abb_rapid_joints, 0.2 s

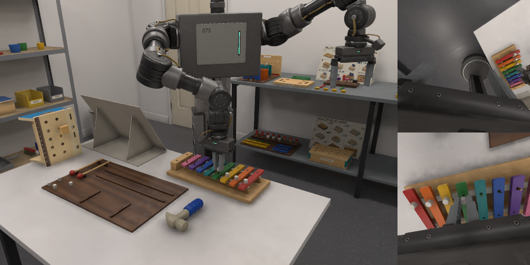R joints 80 9 -112 96 -68 -13 41, 447 -76 86, 0 0 -100, -69 -72 0, 13. L joints 129 38 -130 97 -72 28 143, 536 353 401, 0 0 -100, 0 -100 0, 110. Torso joints 816. Base. Camera 1507 -284 643, -93 12 -36, 14 99 -3
T_ROB_R: MoveAbsJ [79.8,8.9,-111.9,96.2,-67.7,-12.8,40.6], vmax, fine, tool0;
T_ROB_R: g_MoveTo 12.9;
T_ROB_L: MoveAbsJ [129.3,37.5,-130.3,97.2,-72.4,28.2,143.1], vmax, fine, tool0;
T_ROB_L: g_MoveTo 110.0;
Set_torso [815.8];
Set_base [0.0,0.0,0.0];

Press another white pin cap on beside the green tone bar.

T_ROB_R: MoveAbsJ [79.2,8.8,-112.2,95.6,-67.3,-13.2,40.0], vmax, fine, tool0;
T_ROB_R: g_MoveTo 0.0;
